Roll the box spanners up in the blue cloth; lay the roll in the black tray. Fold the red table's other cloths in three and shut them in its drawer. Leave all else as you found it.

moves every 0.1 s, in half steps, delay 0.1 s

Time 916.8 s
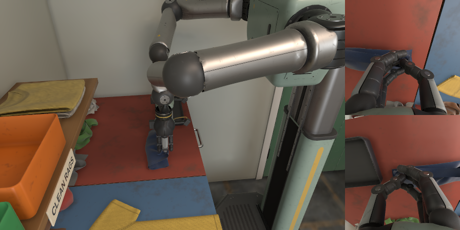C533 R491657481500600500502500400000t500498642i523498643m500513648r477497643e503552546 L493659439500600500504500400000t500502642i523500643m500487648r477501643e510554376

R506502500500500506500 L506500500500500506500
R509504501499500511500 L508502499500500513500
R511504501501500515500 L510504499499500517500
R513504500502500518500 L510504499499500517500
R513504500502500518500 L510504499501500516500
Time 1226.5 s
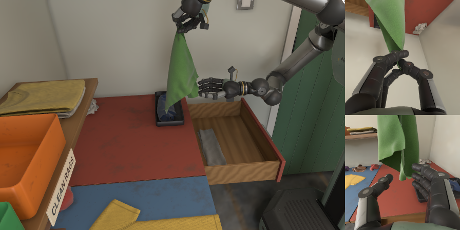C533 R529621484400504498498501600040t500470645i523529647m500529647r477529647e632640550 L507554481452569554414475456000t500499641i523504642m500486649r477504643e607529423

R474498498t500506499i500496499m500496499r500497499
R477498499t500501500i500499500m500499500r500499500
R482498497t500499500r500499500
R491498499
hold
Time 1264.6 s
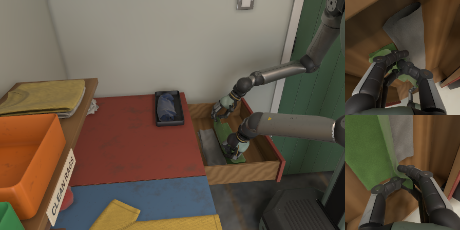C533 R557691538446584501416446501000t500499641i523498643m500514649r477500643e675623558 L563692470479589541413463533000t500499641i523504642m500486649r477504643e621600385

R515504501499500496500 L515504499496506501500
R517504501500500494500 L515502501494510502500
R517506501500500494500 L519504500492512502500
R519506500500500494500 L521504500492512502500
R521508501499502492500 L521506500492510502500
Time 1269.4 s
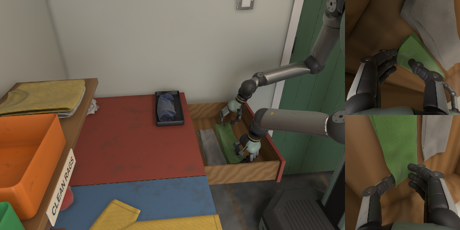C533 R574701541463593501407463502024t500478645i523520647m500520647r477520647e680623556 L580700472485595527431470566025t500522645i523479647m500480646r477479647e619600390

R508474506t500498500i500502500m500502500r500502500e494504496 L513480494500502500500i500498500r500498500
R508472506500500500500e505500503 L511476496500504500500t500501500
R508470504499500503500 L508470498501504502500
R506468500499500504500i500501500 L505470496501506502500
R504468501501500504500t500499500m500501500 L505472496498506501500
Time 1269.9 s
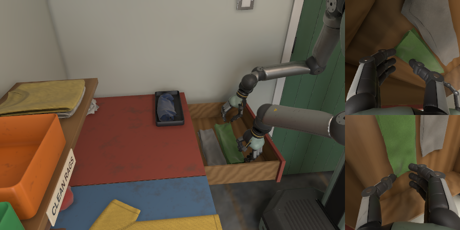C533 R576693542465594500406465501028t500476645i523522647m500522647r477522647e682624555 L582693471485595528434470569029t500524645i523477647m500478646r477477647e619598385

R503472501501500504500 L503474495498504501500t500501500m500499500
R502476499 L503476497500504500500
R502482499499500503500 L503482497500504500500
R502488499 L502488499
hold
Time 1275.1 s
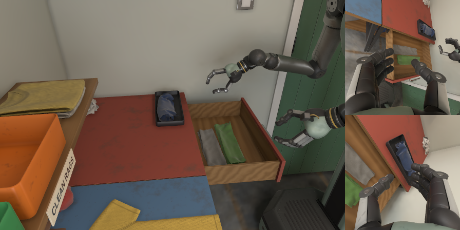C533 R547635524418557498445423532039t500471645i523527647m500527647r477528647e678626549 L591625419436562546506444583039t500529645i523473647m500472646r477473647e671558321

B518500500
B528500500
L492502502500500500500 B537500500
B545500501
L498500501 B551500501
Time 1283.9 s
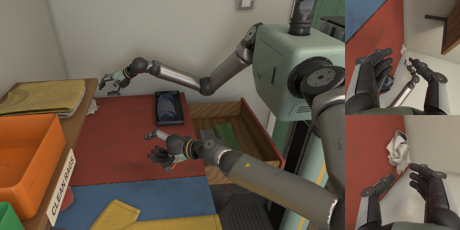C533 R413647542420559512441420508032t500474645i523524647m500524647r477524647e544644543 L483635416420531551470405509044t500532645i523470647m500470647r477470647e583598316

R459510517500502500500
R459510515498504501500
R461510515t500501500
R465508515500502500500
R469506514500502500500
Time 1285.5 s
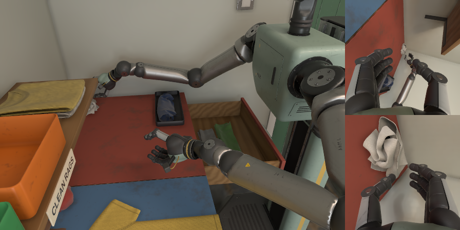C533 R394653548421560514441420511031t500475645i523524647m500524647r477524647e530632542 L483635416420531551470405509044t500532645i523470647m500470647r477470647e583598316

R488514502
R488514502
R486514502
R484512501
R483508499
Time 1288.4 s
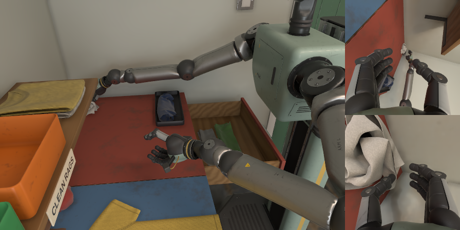C533 R379658552416551519450414511031t500475645i523523647m500524647r477524647e518618535 L483635416420531551470405509044t500532645i523470647m500470647r477470647e583598316

R502490499502500508500
R501490497502500506500
hold
hold
R503498501
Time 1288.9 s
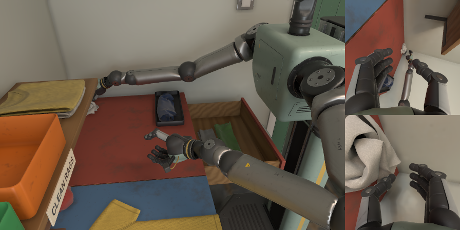C533 R379657552413546520455411510031t500475645i523523647m500524647r477524647e520620535 L483635416420531552470405509044t500532645i523470647m500470647r477470647e583598316

hold
hold
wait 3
R506496500
hold
hold
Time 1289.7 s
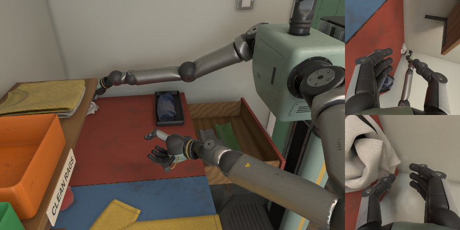C533 R379657552413546520455411510031t500475645i523523647m500524647r477524647e520621535 L483635416420531552470405509044t500532645i523470647m500470647r477470647e583598316

hold
R511488501499500498500t500499500
R520480498499498498500i500501500r500501500
R527474498499496496500t500498500m500501500
R528474497498496494500t500499500
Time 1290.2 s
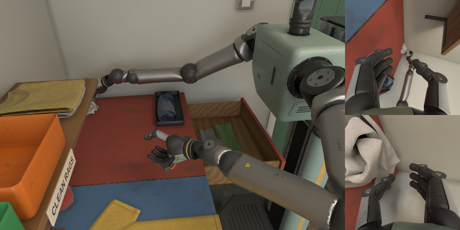C533 R382654551414547518454412510032t500475645i523524647m500524647r477524647e523625538 L483635416420531552470405509044t500532645i523470647m500470647r477470647e583598316

R528474495494500496500t500498500i500502500m500502500r500502500
R528478495489504497500t500499500i500501500m500501500r500501500
R523484495483510499500t500498500i500501500r500501500
R519492494477514499500t500499500
R517496493475516500500i500501500m500501500r500501500
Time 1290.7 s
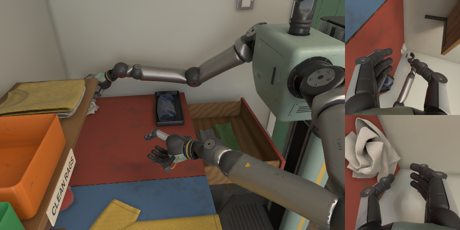C533 R388649550416552517452415523035t500473645i523525647m500525647r477525647e527630539 L483635416420531552470405509044t500532645i523470647m500470647r477470647e583598316

R515498493475516502500
R515498493477516501500
R515498493475516502500t500499500
R515498493475518502500i500501500m500501500r500501500
R515500493475518500500
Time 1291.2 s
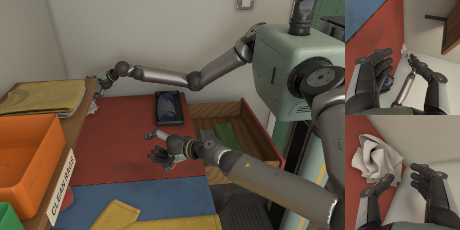C533 R392649548418555517458422547036t500472645i523526647m500526647r477526647e528633535 L483635416420531552470405509044t500532645i523470647m500470647r477470647e583598316

R515500493475516500500t500499500i500501500r500501500
R515498495477516501500
R515498493477516501500t500499500i500501500m500501500r500501500
R515498493475518502500e500504485
R515498493475516502500t500499500i500501500r500501500
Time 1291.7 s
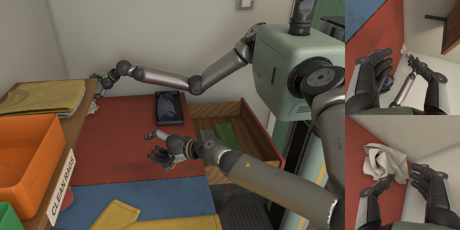C533 R395649546421559517467436569038t500471645i523527647m500527647r477527647e529636529 L483635416420531552470405509044t500532645i523470647m500470647r477470647e583598316

R515500493475516500500
R515500493475516500500t500499500i500501500m500501500r500501500
R515498493477518501500
R515498495477518501500t500499500
R515498493475516502500
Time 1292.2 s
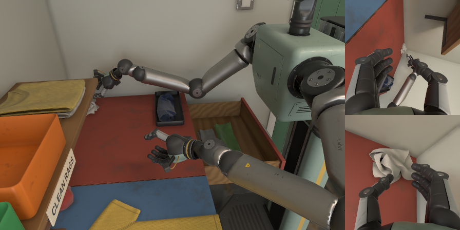C533 R399650544423562515480454586040t500470645i523528647m500528647r477528647e530637524 L483635416420531551470405509044t500532645i523470647m500470647r477470647e583598316

R515500493475516500500t500499500i500501500m500501500r500501500
R513500496477516499500
R513498496475516502500t500499500
R515498493475516502500
R515500493477518501500t500499500i500501500m500501500r500501500
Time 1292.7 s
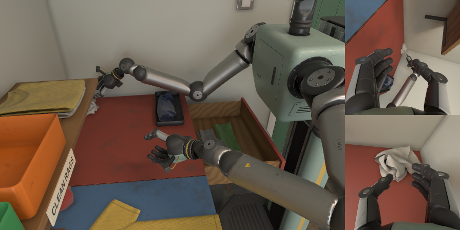C533 R402650542425565512495476597041t500470645i523529647m500529647r477529647e530638518 L483635416420531551470405509044t500532645i523470647m500470647r477470647e583598316

R515498495477518501500
R513500496477516499500t500499500
R511498496477514501500
R510498497484512501500
R510500497489508499500
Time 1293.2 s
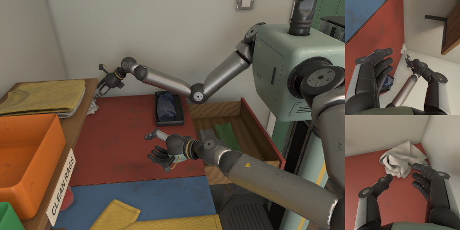C533 R405650541426566509509497599043t500469645i523530647m500530647r477530647e531638513 L483635416420531552470405509044t500532645i523470647m500470647r477470647e583598316

R506500498494504500500
R503498501
hold
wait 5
R501500502
hold
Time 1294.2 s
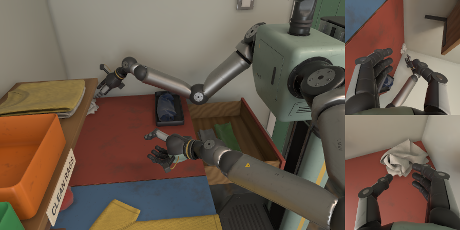C533 R406650540426567509512500599043t500469645i523530647m500530647r477530647e531638511 L483635416420531552470405509044t500532645i523470647m500470647r477470647e583598316

hold
hold
R501500502t500499500i500501500m500501500r500501500
R497502503
R493504504
R493504504t500499500i500501500r500501500
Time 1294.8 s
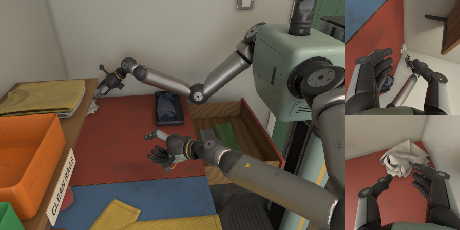C533 R405651540426567509512500599044t500468645i523530647m500530647r477530647e530638511 L483635416420531552470405509044t500532645i523470647m500470647r477470647e583598316

R492504502
R492504502499500498500
R493502504
R493504504
R492504502t500499500i500501500m500502500r500501500
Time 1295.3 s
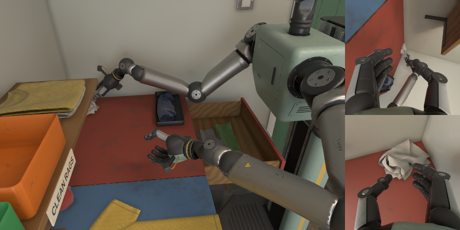C533 R402652541427568509512500599045t500468645i523531647m500530647r477531647e528636512 L483635416420531552470405509044t500532645i523470647m500470647r477470647e583598316

R492504502m500502500
R492504502m500501500
R492504502m500500499
R494504502499500498500
R495504504
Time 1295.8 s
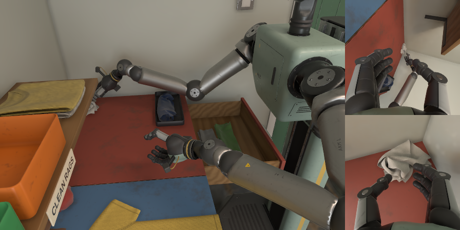C533 R399654541427568508512500599047t500467645i523532647m500531647r477532647e527634513 L483635416420531552470405509044t500532645i523470647m500470647r477470647e583598316

R493504504m500501500
R493504504t500499500i500501500r500501500
R492504502
R492504502
R492506502
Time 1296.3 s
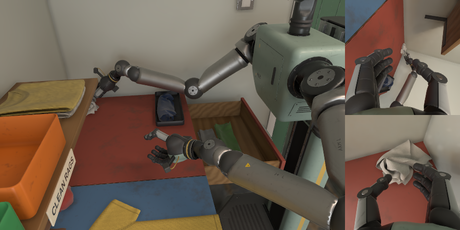C533 R397656542428568508512500599047t500467645i523532647m500532647r477532647e525632513 L483635416420531552470405509044t500532645i523470647m500470647r477470647e583598316

R493504504502500499500
R493504504r500499500
R495504504499500498500t500499500m500501500r500501500
R494506502
R494504502
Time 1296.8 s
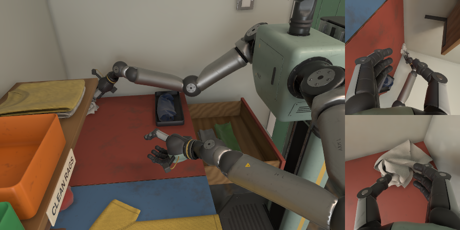C533 R395658543428569509512500599048t500466645i523532647m500532647r477532647e523629515 L483635416420531552470405509044t500532645i523470647m500470647r477470647e583598316

R494504502
R494506502
R494506502
R495506504
R495506504
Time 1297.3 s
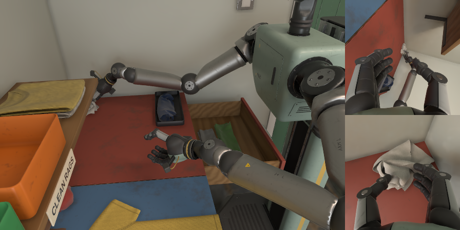C533 R392660543428569509512500599049t500466645i523532647m500533647r477533647e521626516 L483635416420531552470405509044t500532645i523470647m500470647r477470647e583598316

R496508501
R496508501
R497508503
R497506503
R497508503
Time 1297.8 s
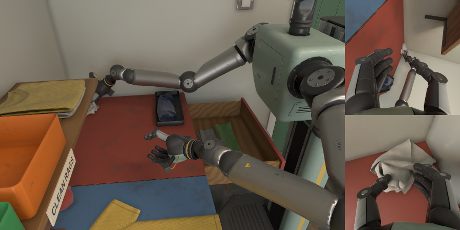C533 R390663543429569509512500599049t500466645i523532647m500533647r477533647e520625517 L483635416420531552470405509044t500532645i523470647m500470647r477470647e583598316

R497508503
R498508501
R498506501
R498508501
R496508501
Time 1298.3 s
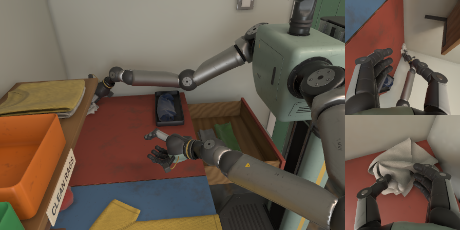C533 R389665544428569509512500599049t500466645i523532647m500533647r477533647e519623518 L483635416420531552470405509044t500532645i523470647m500470647r477470647e583598316

R498508501
R498508501
R498508501
hold
hold
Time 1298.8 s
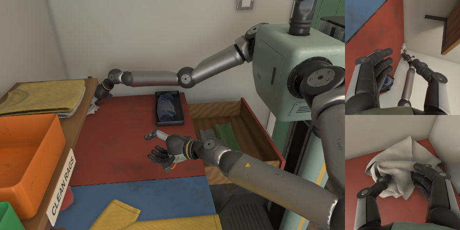C533 R387668543428569509512500599049t500466645i523532647m500533647r477533647e517621519 L483635416420531552470405509044t500532645i523470647m500470647r477470647e583598316

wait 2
Rt500501500m500499500r500499500
hold
Rt500502500i500498500r500498500
Rt500504499
Rt500510498i500494499m500495499r500495499
R503498501t500516496i500491498m500491499r500491498
Rt500516496i500491498m500490498r500491498
Rt500513497i500492499m500492499r500492499
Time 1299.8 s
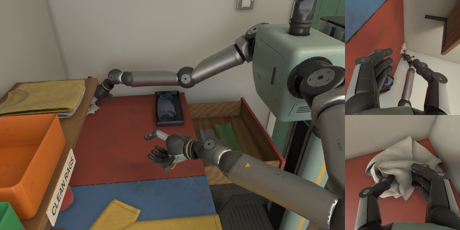C533 R387668544428569509512500599032t500476643i523526646m500526646r477526646e517620519 L483635416420531552470405509044t500532645i523470647m500470647r477470647e583598316

Rt500506499m500495500r500495500
Rt500501500
Rt500499501
Rt500497502i500500501
Rt500494503i500502501m500501501r500502501
Rt500496502
Rt500502500i500499500m500498500r500499500
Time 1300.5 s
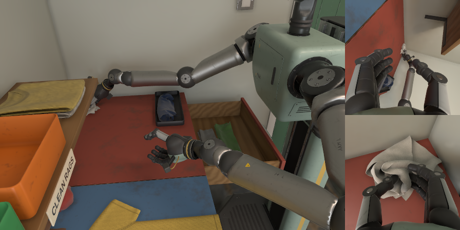C533 R387668544428569509512500599022t500481643i523520646m500521646r477521646e517620519 L483635416420531552470405509044t500532645i523470647m500470647r477470647e583598316

Rt500508498i500496499m500495499r500495499
Rt500510497i500495499m500494499r500494499
Rt500515495i500492498m500492498r500492498
Rt500513495i500492498m500492498r500493498
Rt500511496i500493498m500493498r500493498
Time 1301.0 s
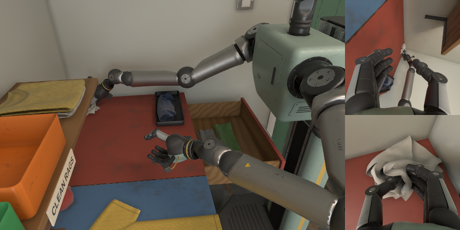C533 R387668544428569509512500599006t500491641i523515645m500515645r477515645e517620519 L483635416420531552470405509044t500532645i523470647m500470647r477470647e583598316

Ri500494499m500494498r500494499
Rt500507497i500495499m500493498
Rr500497500
Rt500507497i500497500m500492498r500497500
Rt500507497m500491498
Ri500497500
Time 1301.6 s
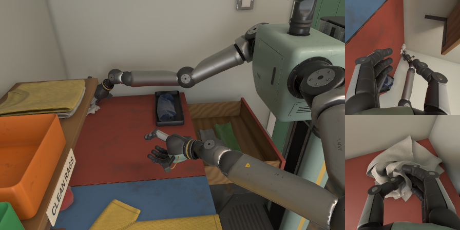C533 R387668544428569509512500599000t500496640i523507644m500513646r477506643e517620519 L483635416420531552470405509044t500532645i523470647m500470647r477470647e583598316

Rt500508497m500490497r500498499
Ri500497499r500498500
Rt500509496i500497499
Rm500489497r500498500
Ri500497499r500498499
Rm500488496r500498499
Rt500509496
Rr500498500
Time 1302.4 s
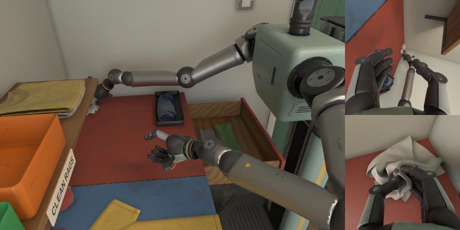C533 R387668544428569509512500599000t500496641i523504643m500514647r477504643e517620519 L483635416420531552470405509044t500532645i523470647m500470647r477470647e583598316

hold
Rt500510495i500498500m500487496
hold
hold
Ri500498499m500486495r500498499
Rt500511494
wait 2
R506488500r500499500
R510476499501498502500
R516464497502498506500
R518458496501498508500
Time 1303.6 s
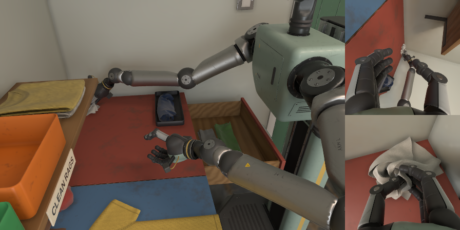C533 R388666543428569508511500599000t500497641i523502643m500514647r477502643e518622518 L483635416420531552470405509044t500532645i523470647m500470647r477470647e583598316

R520454496501498508500
R520452496501498508500
R520450491501498508500e516524491
R520450491501498508500
R522452489501498510500
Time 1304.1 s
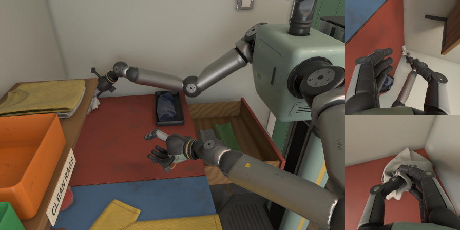C533 R393653542423563507510500600000t500497641i523502643m500514647r477502643e524630514 L483636416420531552470405509044t500532645i523470647m500470647r477470647e583598316

R525454486501498510500i500499500
R528458483499498509500
R526456481499498511500
R525456479501496510500
R527456481501496508500
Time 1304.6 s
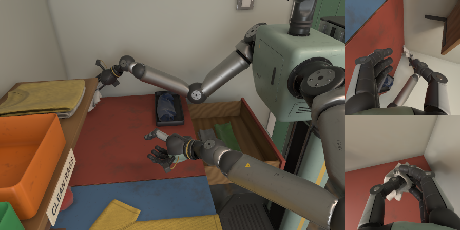C533 R399641537417556506508500600000t500497641i523502643m500514647r477502643e529636509 L483635416420531552470405509044t500532645i523470647m500470647r477470647e583598316

R527456481501498508500
R526456481501498510500
R526456481501496510500
R526456481499496509500
R527456481499498509500
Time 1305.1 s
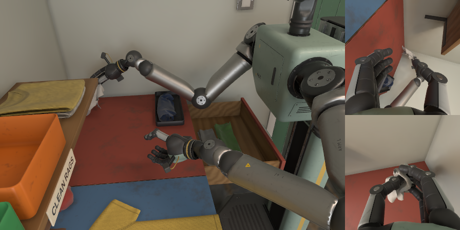C533 R406628531412548504504500600000t500497641i523501643m500514647r477502643e534641503 L483635416420531552470405509044t500532645i523470647m500470647r477470647e583598316

R527458481501498510500
R526458481501496510500
R526458481501496508500
R527460479501496508500
R530464476499496511500
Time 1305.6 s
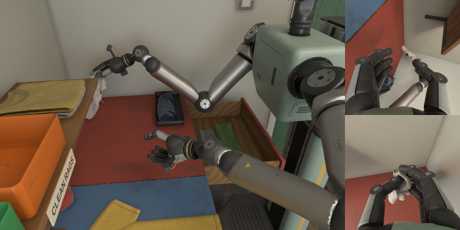C533 R413616526408540502502500600000t500497641i523501643m500514647r477502643e537643498 L483635416420531552470405509044t500532645i523470647m500470647r477470647e583598316

R531468473499496511500
R532472469499496509500e521512487
R534476468501496508500e523516499
R536478468501494508500e527520504 L501498502
R535478466499494509500e525520507
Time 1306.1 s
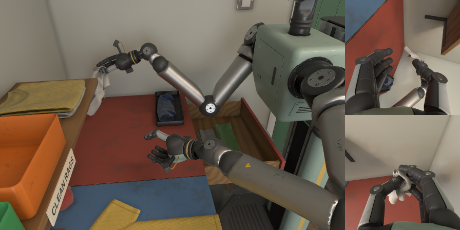C533 R420609518406533498498500600000t500497641i523501643m500514647r477502643e542646495 L483635416420530552470405509044t500532645i523470647m500470647r477470647e583598316

R535478466499494509500e525520507
R535480464499494509500e525516498
R533478466499496509500e523514501
R535478464499496509500e522516510
R535478466499494509500e521514506
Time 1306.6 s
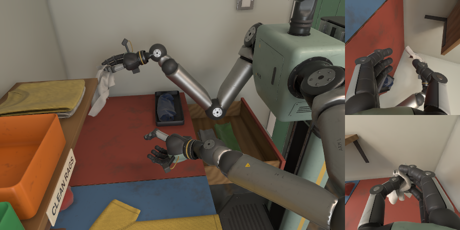C533 R430603507403525494493500600000t500497641i523501643m500514647r477502643e551652498 L483635416420530552470405509044t500532645i523470647m500470647r477470647e583598317

R533478466499494509500e522512495
R533478466499494509500e520510491
R532480469501494508500e519512507
R529482472501496508500e516512524
R524486478500496506500e511510522
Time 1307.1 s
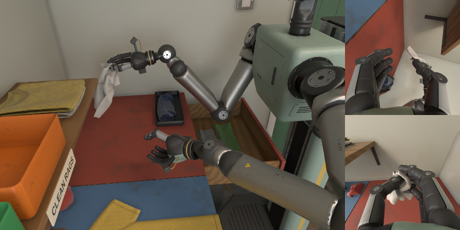C533 R438598498402518489489500599000t500497641i523501643m500514647r477502643e555655499 L483635416420531552470405509044t500532645i523470647m500470647r477470647e583598316

R520490483499496504500
R512492490
hold
hold
hold
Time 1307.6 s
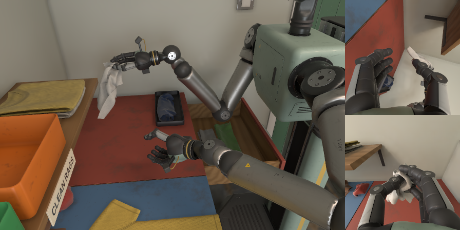C533 R442596494402514487487500599000t500497641i523501643m500514647r477502643e557656502 L483635416420531552470405509044t500532645i523470647m500470647r477470647e583598316

hold
hold
hold
hold
hold
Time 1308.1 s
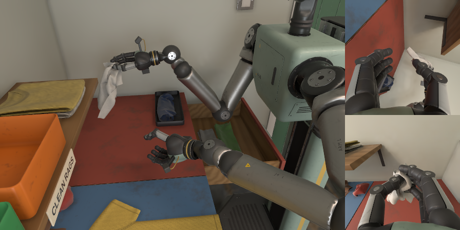C533 R442596494402514487487500599000t500497641i523501643m500514647r477502643e557656502 L483635416420531552470405509044t500532645i523470647m500470647r477470647e583598316

hold
hold
hold
hold
hold
